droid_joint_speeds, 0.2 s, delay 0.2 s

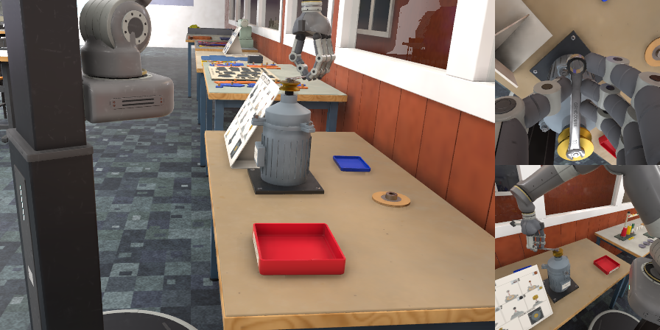R joints -19 35 -18 83 -13 73 52, 679 49 321, 2 -7 -100, 32 -95 7, 7, tips 0 -18 175, 30 15 178, 0 13 178, -30 14 178. Torso joints 762. Base. Camera -317 -1035 488, 55 77 -31, 82 -57 4

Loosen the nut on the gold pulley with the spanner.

[0.00, -0.07, 0.11, 0.09, -0.04, -0.06, -0.31, 1.00, 0.000, -0.006, 0.002, 0.000, -0.006, -0.003, 0.000, 0.000, 0.000, 0.000, -0.005, -0.003, 0.000, 0.000, 0.000, 0.00]
